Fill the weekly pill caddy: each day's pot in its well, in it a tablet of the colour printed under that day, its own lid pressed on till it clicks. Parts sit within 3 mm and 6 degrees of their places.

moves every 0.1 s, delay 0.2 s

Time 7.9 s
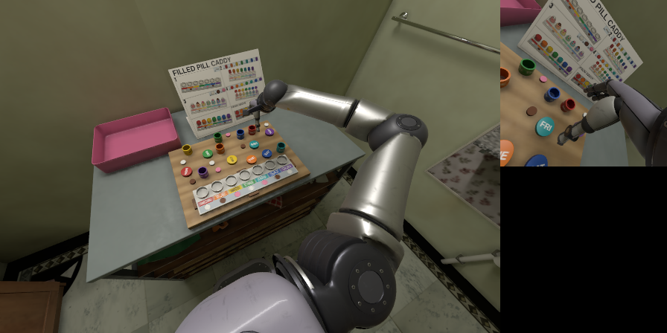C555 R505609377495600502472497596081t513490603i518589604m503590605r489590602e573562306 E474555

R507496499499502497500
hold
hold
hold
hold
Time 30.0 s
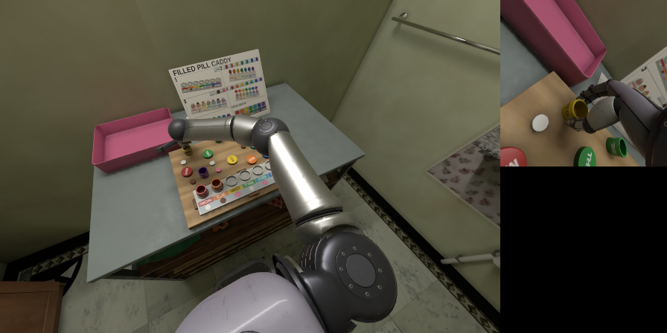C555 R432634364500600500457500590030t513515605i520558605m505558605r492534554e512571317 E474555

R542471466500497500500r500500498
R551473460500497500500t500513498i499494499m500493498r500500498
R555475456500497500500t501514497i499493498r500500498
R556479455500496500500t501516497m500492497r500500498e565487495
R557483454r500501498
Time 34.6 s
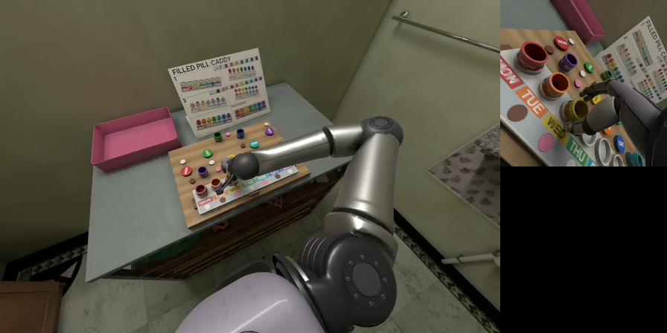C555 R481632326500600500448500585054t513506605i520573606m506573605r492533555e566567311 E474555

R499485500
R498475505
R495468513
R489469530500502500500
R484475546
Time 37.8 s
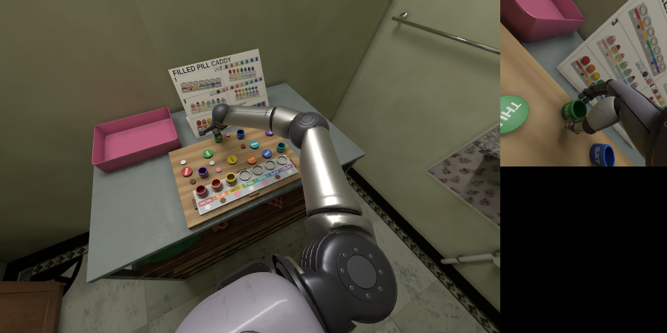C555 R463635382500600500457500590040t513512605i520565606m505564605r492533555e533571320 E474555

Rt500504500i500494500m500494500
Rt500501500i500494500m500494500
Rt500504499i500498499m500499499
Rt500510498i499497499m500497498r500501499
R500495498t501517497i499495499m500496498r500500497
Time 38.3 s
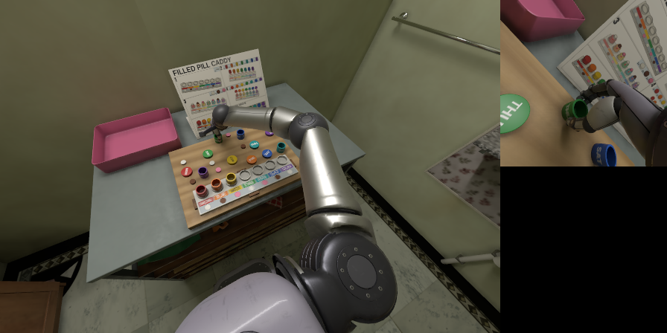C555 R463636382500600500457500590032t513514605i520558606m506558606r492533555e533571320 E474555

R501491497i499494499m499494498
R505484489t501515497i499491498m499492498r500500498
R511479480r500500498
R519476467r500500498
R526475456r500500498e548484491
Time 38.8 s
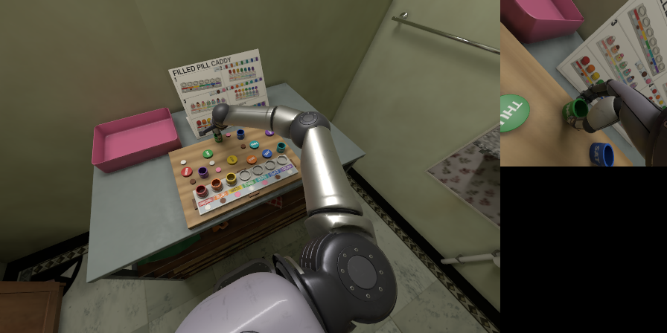C555 R464632380500600500457500590029t513517604i520558606m505558605r492534552e537569320 E474555

R531477448
R534479444r500500498
R535482442
R535486441
R535490440r500501499
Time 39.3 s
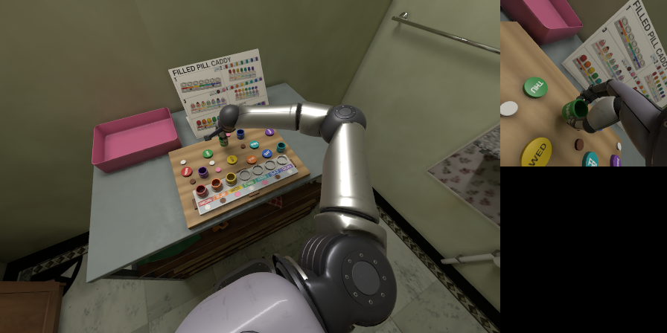C555 R474624364499600500457499590029t513516604i520558606m505558605r492534549e556563315 E474555

R535493441
R533499443e541510476
R530504447e538513476
R524512458t500515497r500501499
R517517469
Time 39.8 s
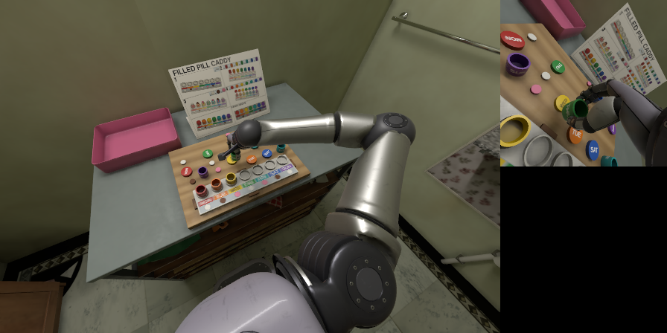C555 R489622340499600500457499590029t513516604i520558606m505558605r492535548e573565306 E474555

R510518482
R504515491
R501509496
hold
hold
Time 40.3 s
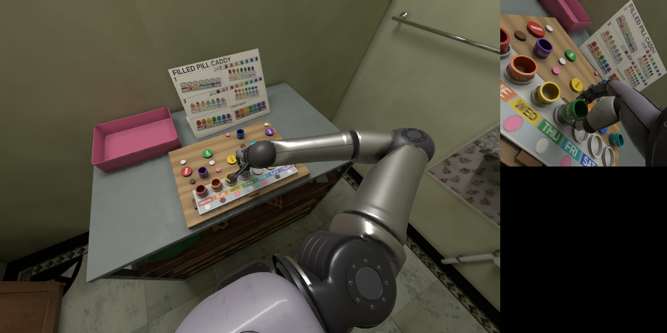C555 R493627332500600500457500590029t513516605i520558606m505558605r492536547e578568303 E474555

hold
hold
R500502500
R500505500
R500508500
R499511500
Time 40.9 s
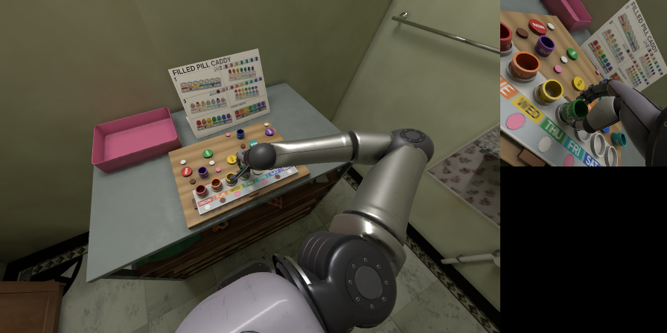C555 R493628332500600500457500590029t513516605i520558606m505558605r492536547e578568303 E474555

R499511499
R499509499
R499506499500501500500
hold
hold
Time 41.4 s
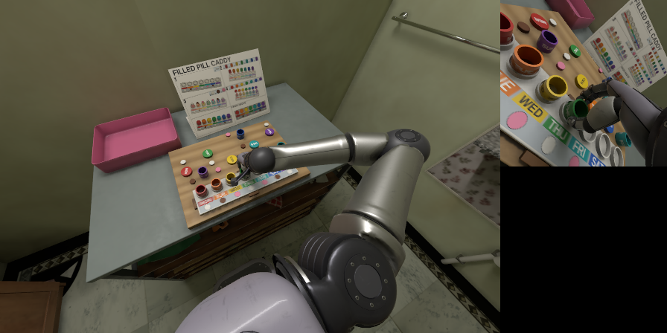C555 R493632332500600500457500590029t512516605i520558605m505558605r492536547e577569303 E474555

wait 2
Rt501508499i499496499m500496499
Rt501500500i500500501m500499500
R500500500t500499500i500502500m500502500
Rt500498500i500503500m500503500
Rt500497500i500504500m500504500
Rt500493500i500509500m500509500r500499502
R499499499t500491500i500511500m500512500r500499504
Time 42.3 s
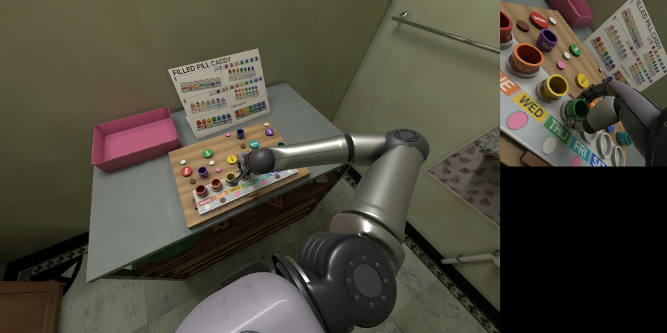C555 R494632332500600500458500591035t512514605i520561606m505561606r492536547e577569304 E474555

Rt500494500r500499504
Rr500499505
Rm501501500r500499505
hold
hold
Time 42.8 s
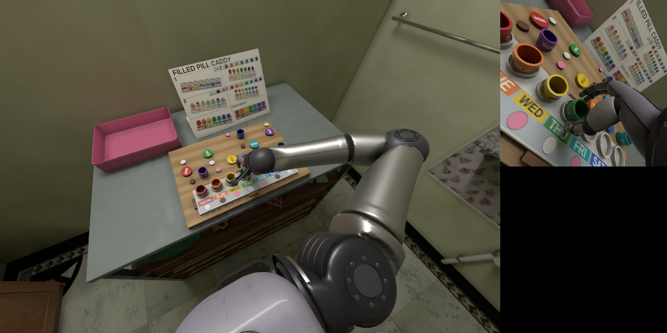C555 R493632332500600500458500591054t512506605i520572606m505573606r492534553e577569304 E474555

R500496500
R501490501
R506483506501503500500
R514477513500507500500
R525476523500512500500
R536478533500517500500
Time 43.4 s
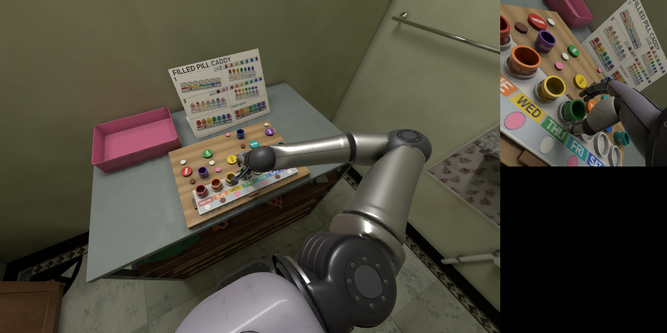C555 R495629333500600500459500591054t512506605i520572606m506572606r492534555e579568302 E474555

R544483540500520500500
R549488544500522499500
R550493546500523499500
R551498547500523499500
R550502546500523500500
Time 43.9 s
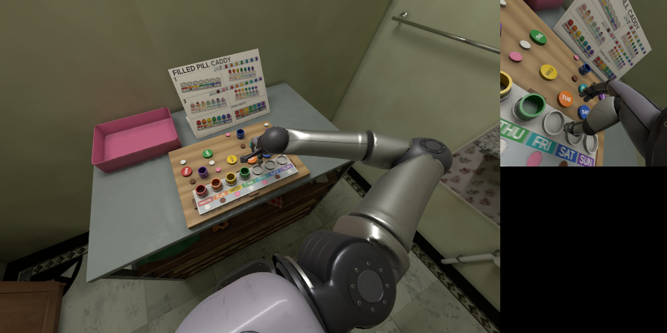C555 R509622347500600500481500598054t512506605i520572606m506572606r492534555e585570296 E474555

R547507543501522500500
R541512537501519500500
R532517529501515499500
R521518519500510499500
R511516510
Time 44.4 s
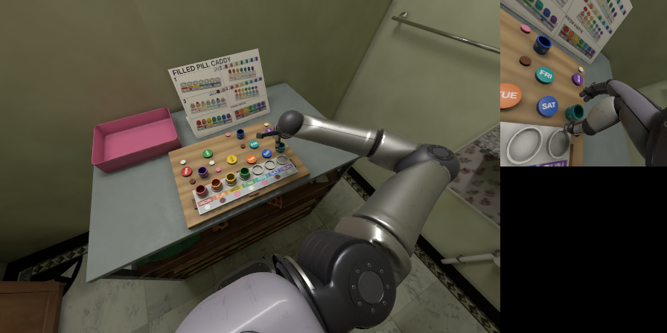C555 R528624364499600500510500599054t512506605i520572606m506572606r492534555e586571294 E474555

R504511504
hold
hold
hold
hold
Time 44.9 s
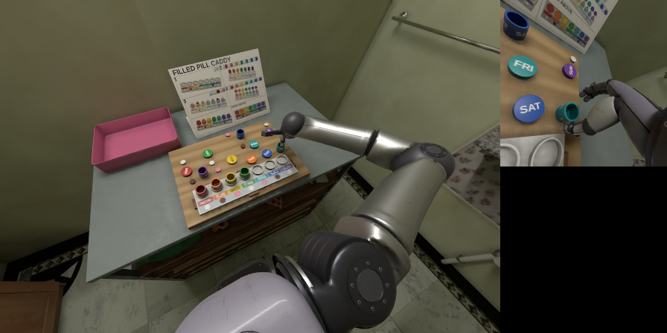C555 R532629367500600500517500599054t512506605i520572606m506572606r492534555e585571295 E474555

R499507499t500505500i500497500m500495500
R499513499
R499517499i500497500m500495500
R499515499t500504500i500496500m500494500
R500510499t500504500i500496500m500494500
R500505499t500504500i500495500m500494500
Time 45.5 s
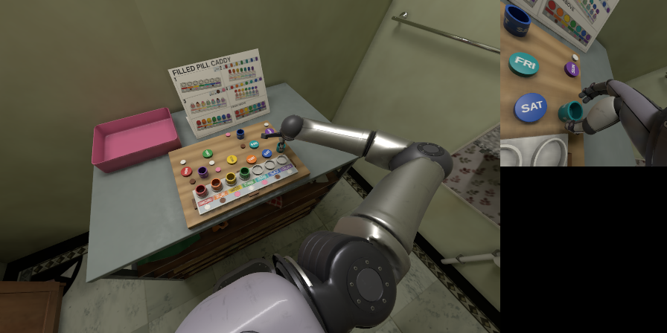C555 R532633367500600500517500599045t513510605i520569606m506567606r492534555e584571296 E474555

Rt500504500i500494500m500494500
Rt500504500i500494500m500494500
Rt500505500i500493500m500494500
R499499499t500500499i500493499m500499499
R499496499i500493500
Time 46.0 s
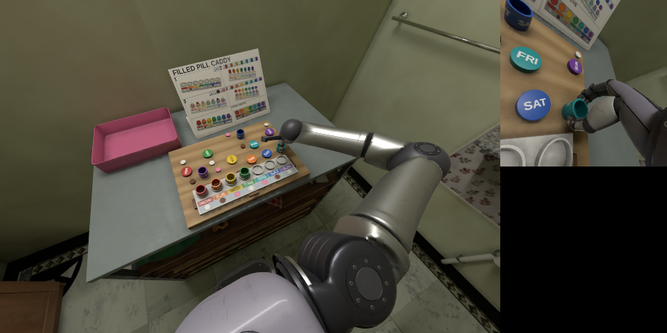C555 R532635367500600500517500599033t513515605i520561606m506559606r492534555e584571296 E474555

R498491499t500506499i500497499m500496498
R496482496501498500500t501513499i499497499m500493499r500500499
R492473491501496500500t501515498i499497498r500500497
R484467481501491500500i499496499m499494498
R475466472500487500500t501512498i499495499m499493497
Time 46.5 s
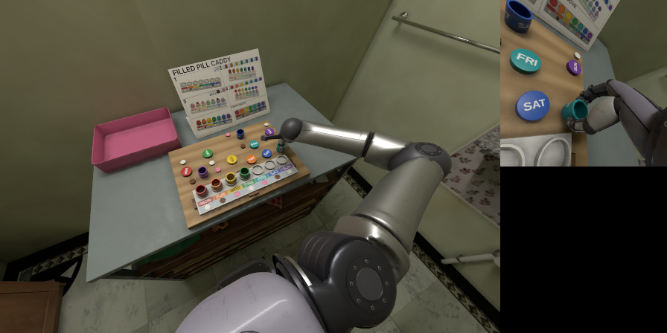C555 R532632367500600500516500599030t513515605i520557606m506558606r492534555e585571295 E474555

R467471463500482500500r500500498
R463478459500480500500t501512498i499494499r500500498
R461487456499479500500t501513498m500493498r500500498
R461494456499479500500t501515497i499493498m500492497r500500498
R463501458500480500500r500500498
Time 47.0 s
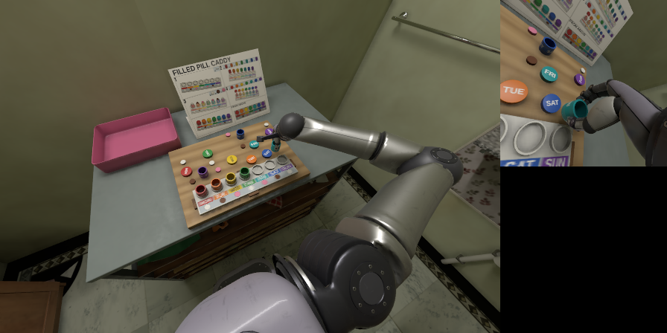C555 R521621355500600501496499600030t513515605i520558606m505558605r492534551e588571292 E474555

R465507461500481500500r500501498
R472514468500484500500
R479518477499488500500
R487518486
R494514493t500516497r500501499
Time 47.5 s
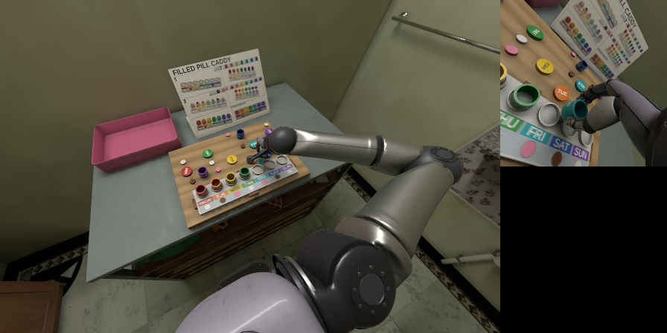C555 R508623340500600501471499596029t513515605i520557605m505557605r492535548e586570294 E474555

R497509497
hold
hold
hold
hold
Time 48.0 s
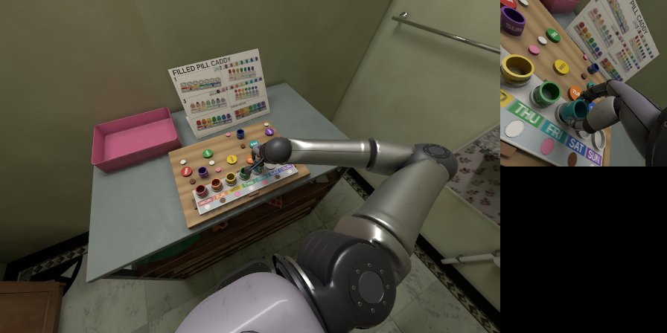C555 R506628338500600500467500594029t512515605i520557605m505557605r492536547e586571295 E474555

R500502500
R500504500e501504500
R500508500e501504500
R499510500e499505502
R499510500
R499509500
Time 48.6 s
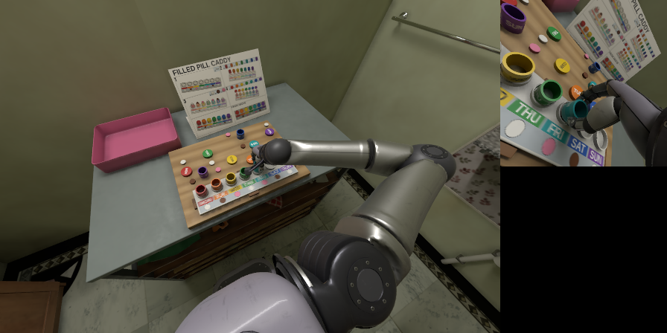C555 R506630338500600500467500594029t512515605i520557605m505557605r492536547e586572295 E474555

hold
hold
R499501499
hold
hold
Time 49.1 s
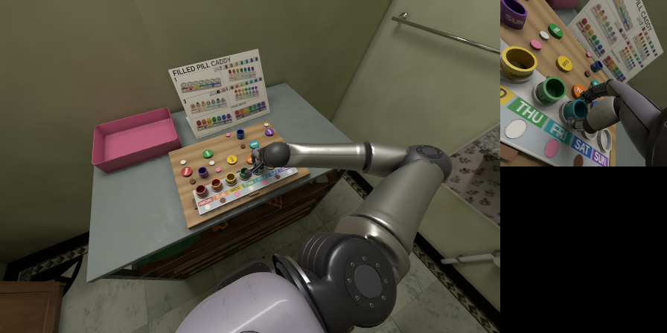C555 R506632338500600500467500595029t512515605i520557605m505557605r492536547e585572296 E474555

Rt501512498i500495499m500493498r500501500
Rt500504500i500498500m500498500r500501500
Rt500499500i500501500m500501500r500499500
Rt500498500i500502500m500502500r500499500
Rt500497500i500504500m500503500
Rt500496500i500504500m500504500
Rt500490500i500513500m500513500r500499504
Rt500494500
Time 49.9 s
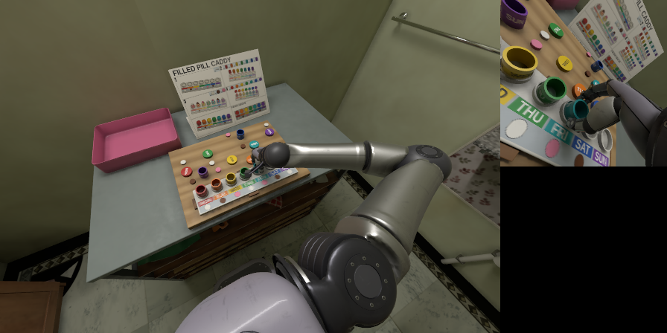C555 R506633338500600500467500595036t512512605i520560605m505560605r492535547e585572295 E474555

Rr500500505
Rr500500505
hold
R499498500t501501500
R499497500
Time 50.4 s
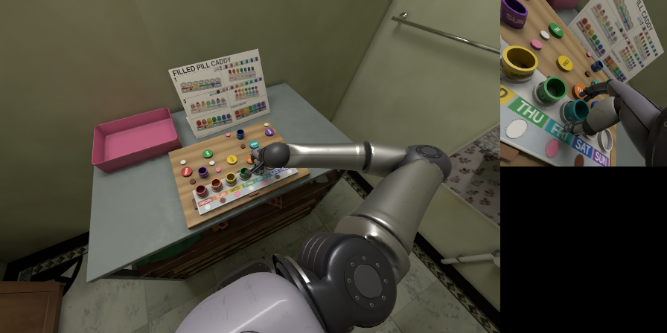C555 R506633338500600500467500594054t512505605i520572605m505572605r492534554e585572296 E474555

R499492499
R499485500
R497475506
R494468515
R487470533
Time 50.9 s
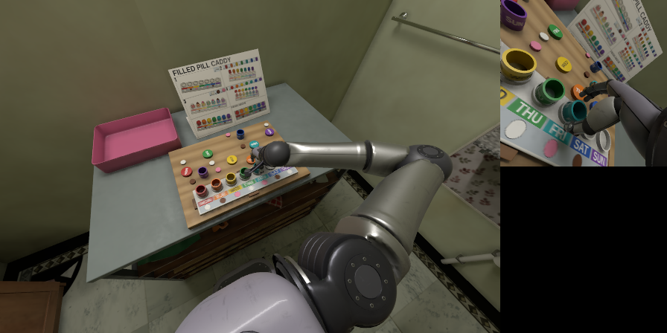C555 R506630338500600500467500594054t513506605i520572605m505573605r492534555e585572295 E474555

R480477549500499500500
R475486562
R473493569501499500500
R472499570501499500500e454491533
R473504570
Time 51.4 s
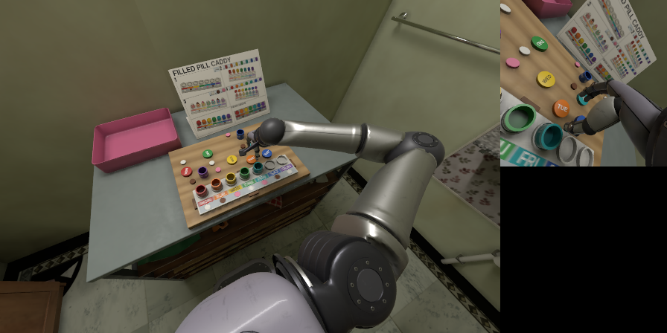C555 R499621357500600499466501594054t513506605i520572605m505573605r492534555e576565304 E474555

R474508566501499500500
R476512561
R480517549
R485520537
R491520522
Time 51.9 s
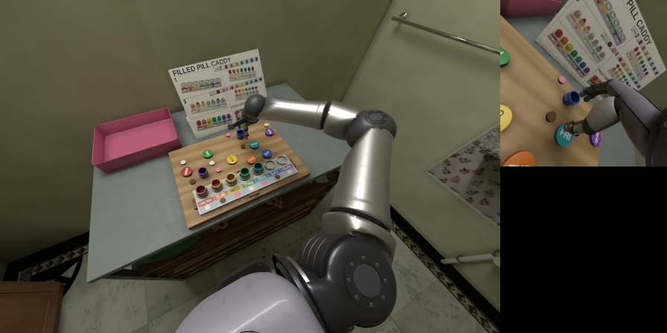C555 R491623380500600499465501594054t513506605i520572605m505573605r492534555e557565315 E474555

R496516511
hold
R500505500
hold
hold
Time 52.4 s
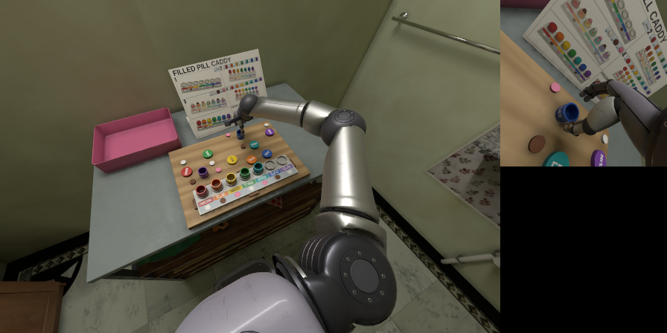C555 R488630388500600500465500594054t513506605i520572605m505573605r492534555e551568317 E474555

hold
hold
R500506498t500504500i500495500m500495500
R500512497
R500516497t500504500m500495500
R500515498t500504500i500495500m500495500
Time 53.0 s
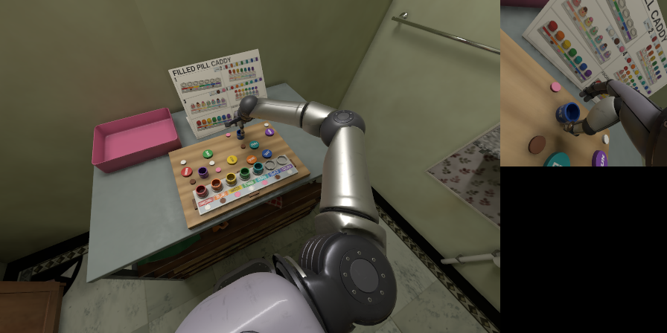C555 R488631388500600500465500594050t513508605i520570605m505570605r492534555e551568317 E474555

Rt500504500i500495500m500495500
Rt500504500i500495500m500495500
Rt500504500i500495500m500495500
Rt500504500i500494500m500495500
Rt500505500i500494500m500495500
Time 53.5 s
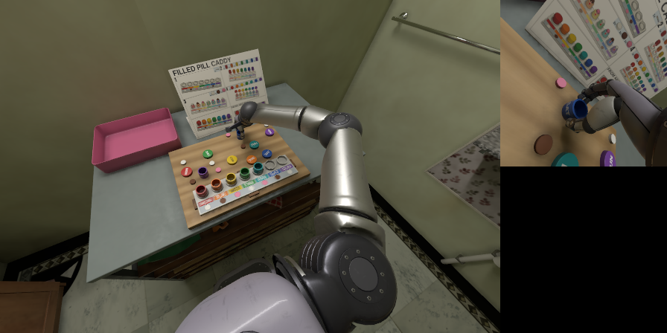C555 R488636388500600500465500594036t513514605i520563605m505563605r492534555e550570317 E474555

Rt499500500i500494500m500497500
Rt500505499i500498499m500498499
Rt501511498i499497499m500496498r500500498
R500495498t502517496i499495498m500495497
R501490497m500494498r500500498
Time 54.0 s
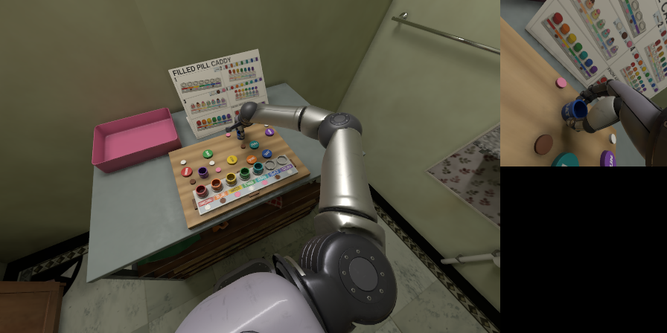C555 R488636388500600500465500594031t513515605i520558605m505559605r492534555e550570318 E474555

R505482490t501515497i499492498m500492498r500500498
R512475481500501500500r500500498
R522472467500502500500r500500498
R531472455500504500500e551492477
R537476446500504500500r500500498e558498470
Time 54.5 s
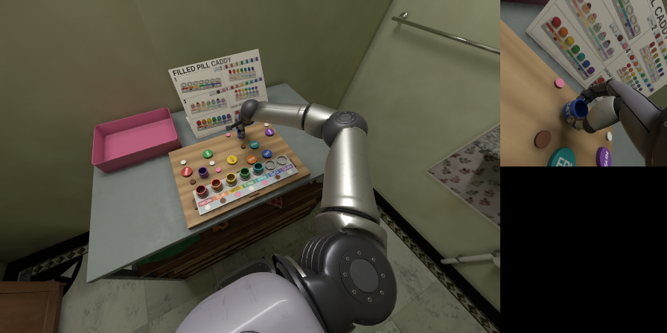C555 R490630384500600500466500594029t513517604i520558605m505559605r492534552e556566315 E474555

R541481441500505500500
R542486439500505500500
R542492439499505500500t501515497r500501498
R540497441499505500500
R537503445499505500500
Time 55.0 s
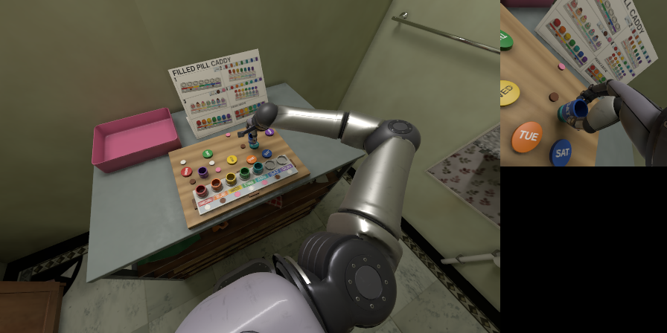C555 R505622364500600501471499596029t513517604i520558605m505559605r492534549e578567302 E474555

R530509454
R523515465r499501499
R514516478
R507514489499501499500
R502509496
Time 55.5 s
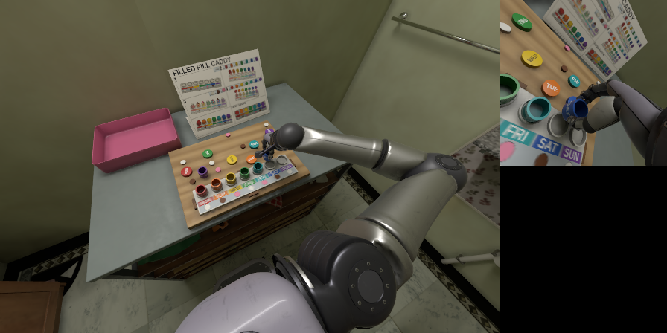C555 R517625346499600501476499597029t513517604i520558605m505559605r491536547e591575288 E474555

hold
R499502499
hold
hold
hold
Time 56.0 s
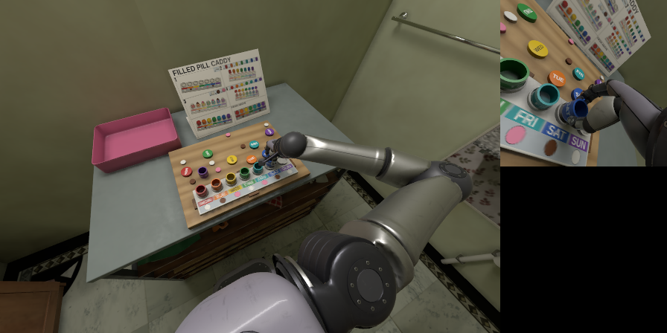C555 R519628344500600500477500597029t513517604i520558605m505559605r491536547e591575287 E474555

R499501500
R500504500
R500507500
R500510500
R499510500
R499509500
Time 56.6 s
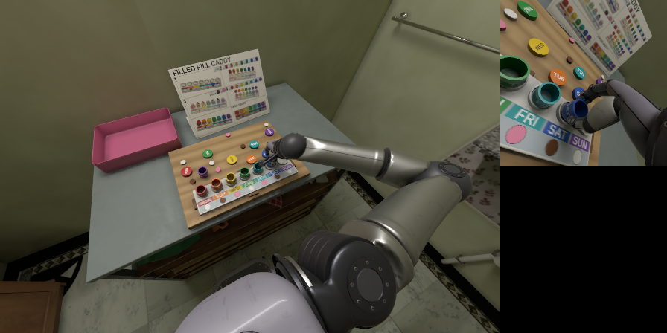C555 R519630344500600500477500597029t513517604i520558605m505559605r491536547e591575287 E474555

hold
R499503499
hold
hold
hold
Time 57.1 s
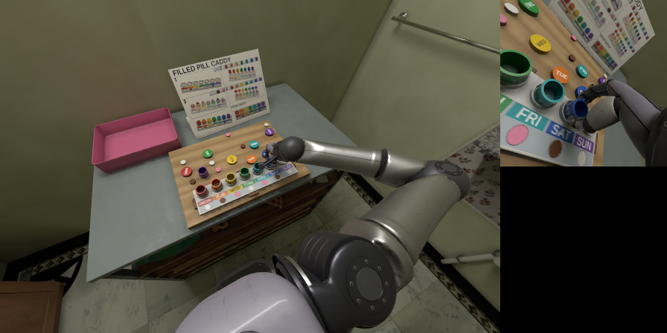C555 R519632344500600500477500597029t513516604i520558605m505559605r491536547e591575288 E474555

Rt500508499i500496499m500496499
Rt501500500i500500501m500499500
Rt500499500i500502500m500502500
Rt500498500i500503500m500503500
Rt500497500i500504500m500504500
Rt500492500i500509500m500509500r500499502
Rt500492500i500511500m500511500r500498505
Rm500508500r501498506
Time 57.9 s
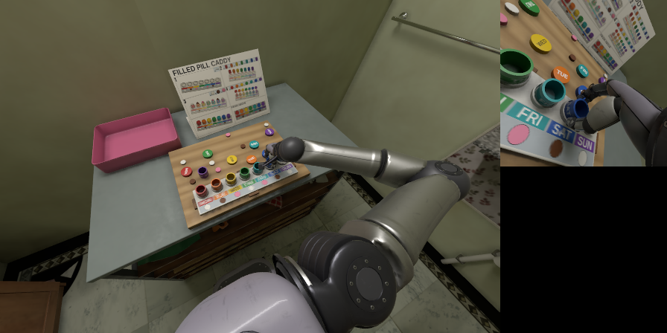C555 R519632344500600500477500597043t513510605i520566606m506566606r491536548e591575288 E474555

Rr501499505
Rr500500504
Rr500500502
R499498500
R499495500
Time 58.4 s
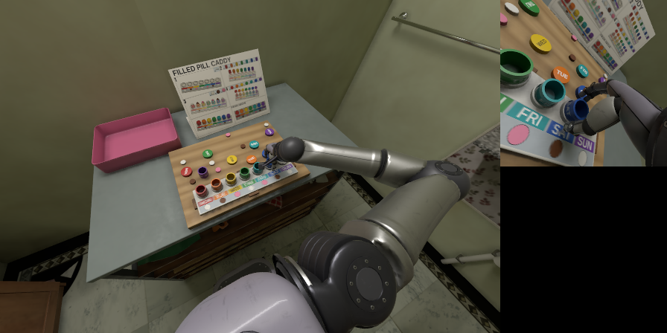C555 R519632344500600500477500597054t513506605i520572606m506572605r491534555e591575288 E474555

R498489500
R493482498501499500500r500500501
R484475497500497500500
R471471495500495500500
R456469494500493500500
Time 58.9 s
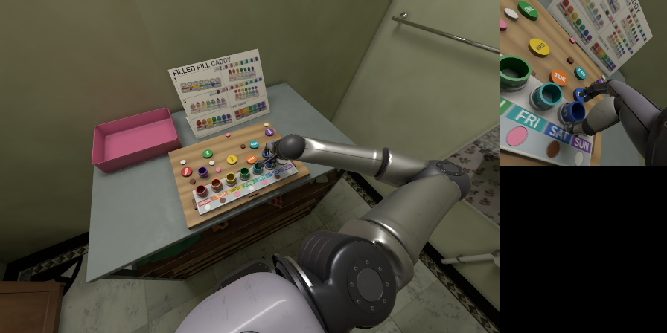C555 R517628344500600500476500597054t513506605i520572606m506572605r492534556e591574288 E474555

R445473492500491500500
R438478491500490500500e463476539
R435484490500489500500
R433489490500489500500
R432493490500489500500
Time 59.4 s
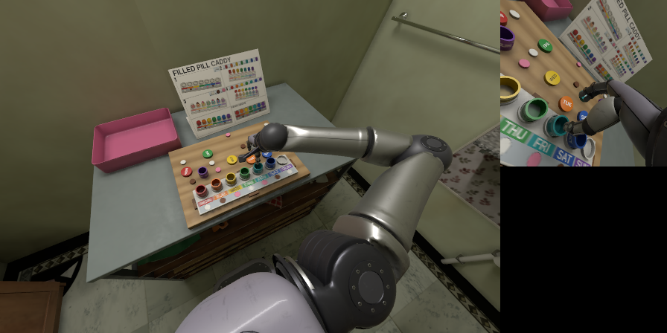C555 R498618341500600500465500594054t513506605i520572606m506572605r492534556e579566301 E474555

R432497490500488500500
R432502489500488501500e444488527
R432506489500488501500e442494524
R435512489500489501500e443501521
R441518490500490500500
